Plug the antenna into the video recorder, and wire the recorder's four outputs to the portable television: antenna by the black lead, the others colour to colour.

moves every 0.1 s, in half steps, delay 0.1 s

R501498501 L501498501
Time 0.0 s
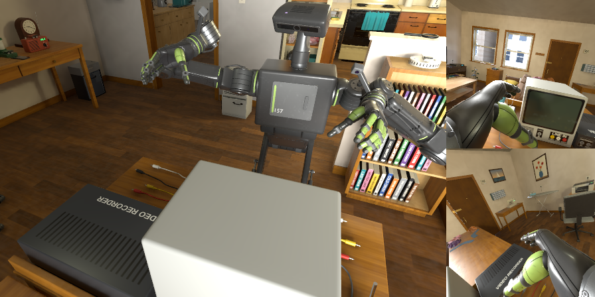C535 R462566429495555417401489498096t515488623i521606624m504606625r487607622l472604602e443582515 L576589389423553465486539591096t515512623i521394624m504394625r487393622l472396602e672617420

B496496497
B486488491
B476479484
B470473480
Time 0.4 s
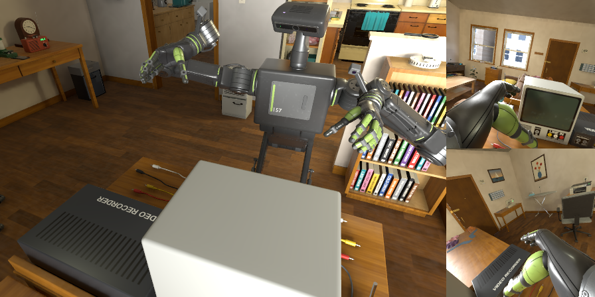C535 R458566437493555417401488501096t515488623i521606624m504606625r487607622l472604602e440582525 L571589395422553467488539591096t515512623i521394624m504394625r487393622l472396602e667617425

B472475481
B481483488
hold
hold
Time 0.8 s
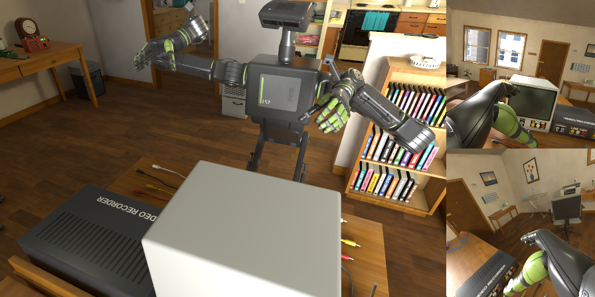C535 R449565456490554417401489505096t515488623i521606624m504606625r487607622l472604602e436582540 L560587409421553469492540591096t515512623i521394624m504394625r487393622l472396602e659617432

hold
hold
hold
hold
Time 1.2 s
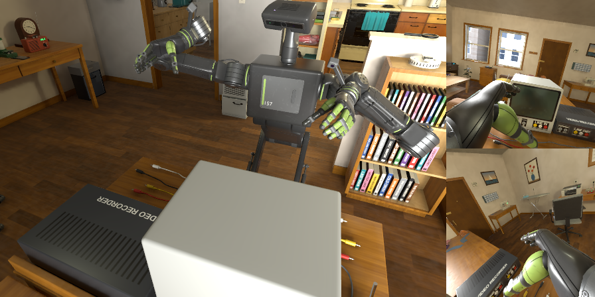C535 R450566452490555417401489505096t515488623i521606624m504606625r487607622l472604602e437582540 L562589406421553470492539592096t515512623i521394624m504394625r487393622l472396602e659617431

L500498503
hold
hold
hold
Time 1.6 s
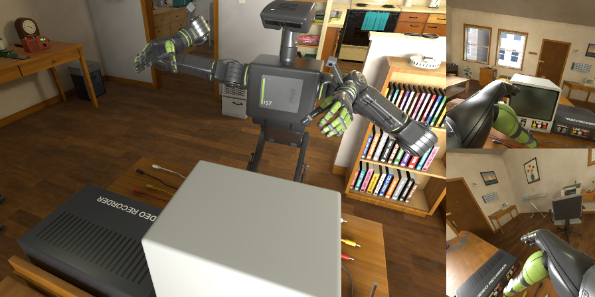C535 R450566453490555417401489505096t515488623i521606624m504606625r487607622l472604602e436582540 L562589406421553470491539592096t515512623i521394624m504394625r487393622l472396602e659617431

hold
Ri498500500m500487500r500495501
Ri496500500m500461491r500472499l501485506
Ri495500500m501444468r501440477l505454502
Rm502456454r502443452l507438477
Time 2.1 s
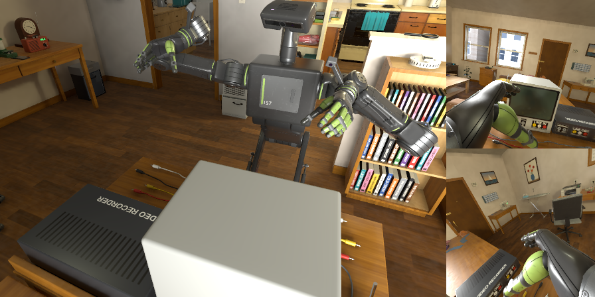C535 R450566453490555417401489505088t515488623i518605624m504576620r487586622l473594607e436582540 L562589406421553470491539592096t515512623i521394624m504394625r487393622l472396602e659617431

Ri498500500m502479461r505469449l506455454
Rm501495481r502494470l504484459
Rr500500493
Rm500500498r500500498l501500497
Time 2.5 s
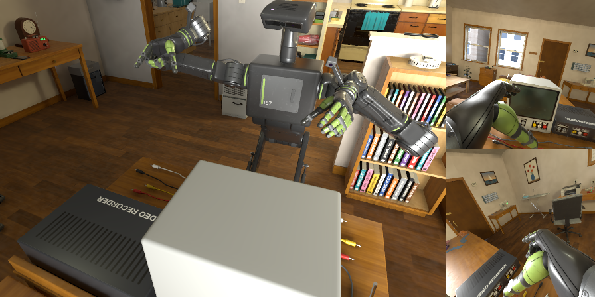C535 R450566453490555417401489505072t515488623i515605624m506544575r490540568l478538563e436582540 L562589406421553470491539592096t515512623i521394624m504394625r487393622l472396602e659617431

Rm500500499r500500498l501500498
Li499500500m500513500r500505501
Li496500500m500539491r500528499l501515506
Li495500500m501556468r501560478l505546502
Li496500500m502544454r502557452l507562477
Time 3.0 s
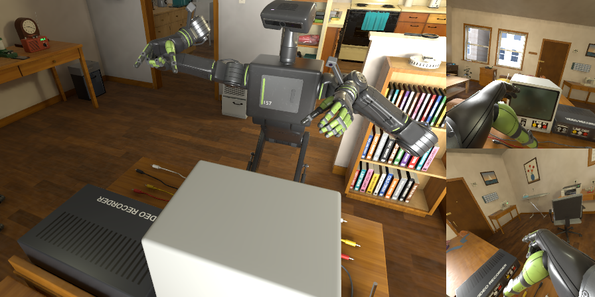C535 R450566453490555417401489505072t515488623i515606624m506544574r490540567l479539560e436582540 L562589406421553470491539592088t515512623i518395624m504424620r487414622l473406607e659617431

Lm502521461r505531448l506545453
Lm501505481l503516461
Ll500500480
Lm500500498l501500496
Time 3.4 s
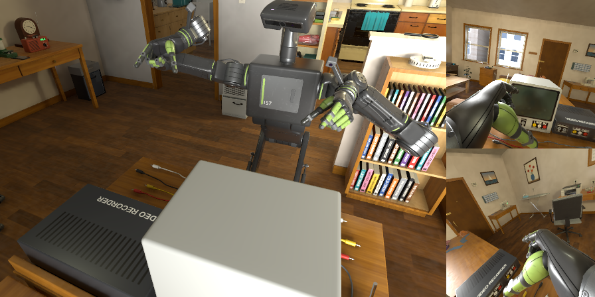C535 R450566453490555417401489505072t515488623i515606624m506544574r490540567l479539560e436582540 L562589406421553470491539592071t515512623i516395624m506456575r490460567l478462564e659617431

Lm500500499l501500498
R506502497500498497500 Ll501500498
R513508487501494493500
R523518477501488487500
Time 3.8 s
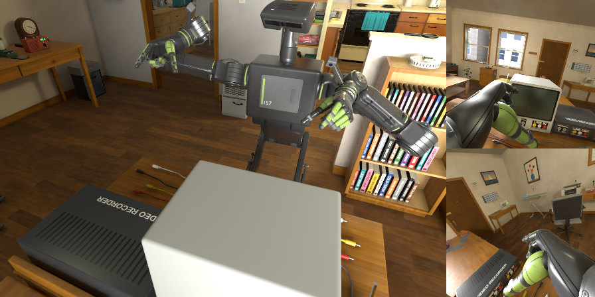C535 R451566452492555417401490504072t515488623i515606624m506544574r490540567l479539560e436582539 L562589406421553470491539592072t515512623i516395624m506456574r490460566l479461560e659617431

R534526469501482479500
R544534462502478470500
R555540459503476463500
R568544458503474455500e499504487
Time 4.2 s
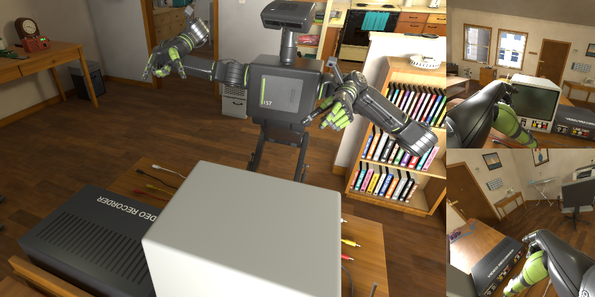C535 R460574445514556418401509490072t515488623i515606624m506544574r490540567l479539560e436583536 L562589406421553470491539592072t515512623i516395624m506456574r490460566l479461560e659617431

R581546456504472445500e499504487
R591542461506472435500e499508482
R598536468507474425500e499514479
R602526472510478417500e499514479
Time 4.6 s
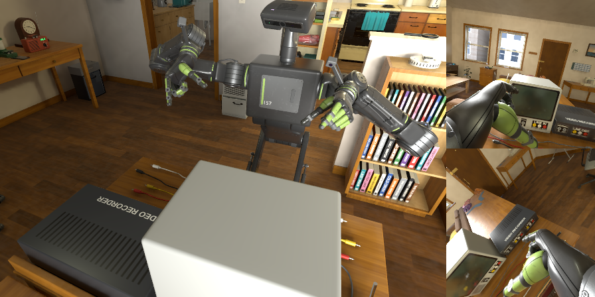C535 R480583436553544427419552472072t515488623i515606624m506544574r490540567l479539560e436585532 L562589406421553470491539592072t515512623i516395624m506456574r490460566l479461560e659617431

R600512473514484407500e499514476
R593494475517490398500e499522473
R585480472522496391500e500522472
R565464466526502384500e500522475
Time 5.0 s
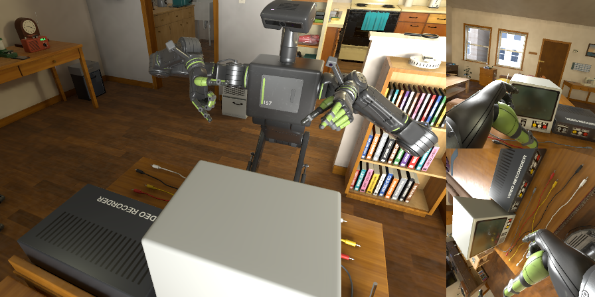C535 R503583430577502436478595476072t515488623i515606624m506544574r490540567l479539560e436589526 L562589406421554470491539592072t515512623i516395624m506456574r490460566l479461560e659617431

R543454458529508384500e501520473
R517454449531514390500e503518472
R496458442533520394500e504518470
R476468436534524395500e504518473
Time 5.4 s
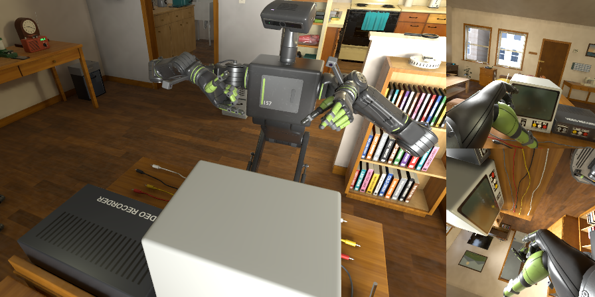C535 R509573419552460425558582496072t515488623i515606624m506544574r490540567l479539560e436592520 L562589406421554470491539592072t515512623i516395624m506456574r490460566l479461560e659617431

R461484432536526400500e504514476
R446502432537528407500e506516475
R441520435537530412500
R437536439538532417500
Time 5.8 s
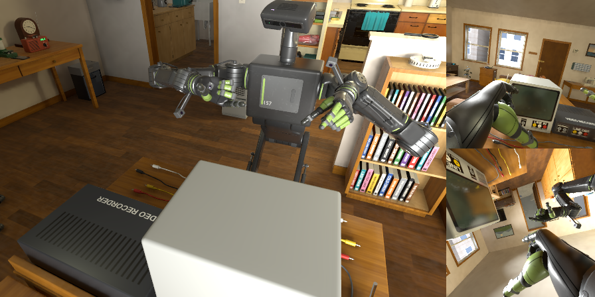C535 R498571403503464407597522494072t515488623i515606624m506544574r490540567l479539560e437596514 L562589406421554470491539592072t515512623i516395624m506456574r490460566l479461560e659617431

R437550447537532424500
R441558457533530431500
R446566466530530439500
R452564474528528449500
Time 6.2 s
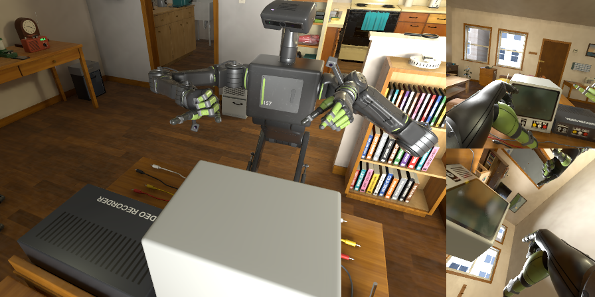C535 R483585391469499405591472470072t515488623i515606624m506544574r490540567l479539560e439599510 L562589406421553470491539592072t515512623i516395624m506456574r490460566l479461560e659617431

R459562481524526456500
R468554490520522463500
R477546494517518472500
R483532497513514482500
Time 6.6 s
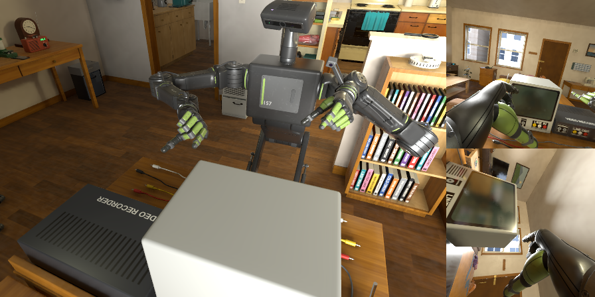C535 R474599388456528415571453448072t515488623i515606624m506544574r490540567l479539560e439601508 L562589406421553470491539592072t515512623i516395624m506456574r490460566l479461560e659617431

R489520500509508489500
hold
R500500503
hold
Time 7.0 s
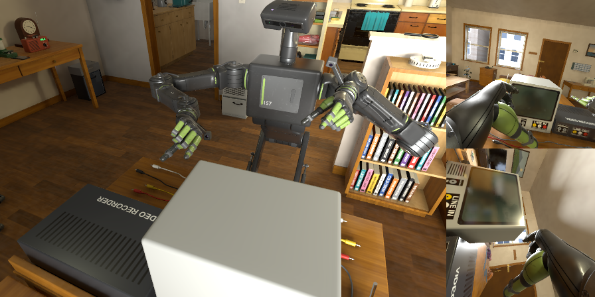C535 R472604388454536419565451442072t515488623i515606624m506544574r490540567l479539560e440602507 L562589406421553470491539592072t515512623i516395624m506456574r490460566l479461560e659617431

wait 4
R500494503
hold
hold
hold
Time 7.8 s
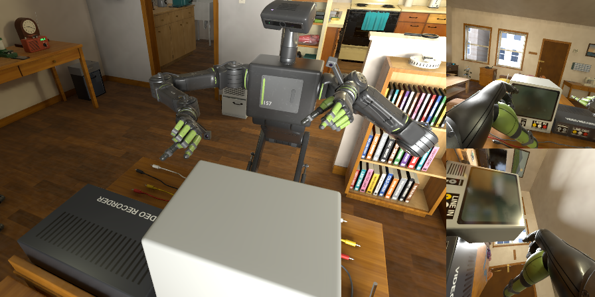C535 R472603388454535419565451442072t515488623i515606624m506544574r490540567l479539560e440601507 L562589406421553470491539592072t515512623i516395624m506456574r490460566l479461560e659617431

L500498503
L494500506501504501500
L489502511506508503500
L483504517511512506500e500498500
L474504523514518509500e504496501
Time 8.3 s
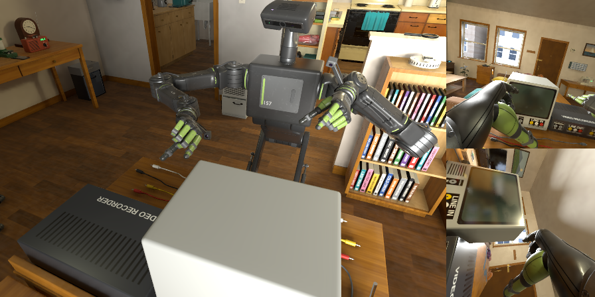C535 R472603388454535419565451442072t515488623i515606624m506544574r490540567l479539560e440601507 L559589409418553477496535594072t515512623i516395624m506456574r490460566l479461560e659617431

L469504531518522513500e501500501
L465504538524526516500e501500501
L463502545530528518500e500500500
L462498552535532521500e500502500
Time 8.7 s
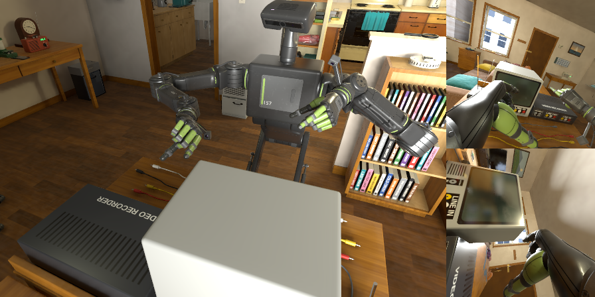C535 R472603388454535419565451442072t515488623i515606624m506544574r490540567l479539560e440601507 L551590417411545502511517598072t515512623i516395624m506456574r490460566l479461560e659617431

L463492559541536524500e499502501
L464482564549536527500e499502499
L470472564556536531500e500500500
L479460561561536536500e503502503
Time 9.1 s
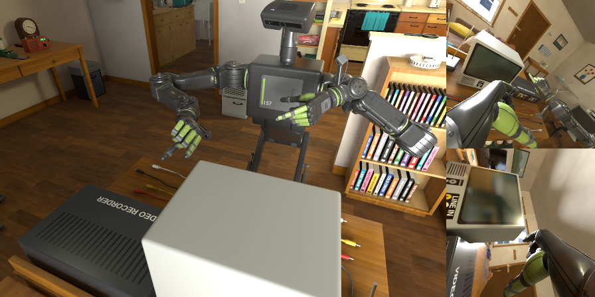C535 R472603388454535419565451442072t515488623i515606624m506544574r490540567l479539560e440601507 L543586432409518538537487592072t515512623i516395624m506456574r490460566l479461560e659618431

L487446552568536537500e501502501
L496432541576534540500e500502500
L504422524582532543500e501502501
L513416501588530543500e500502500
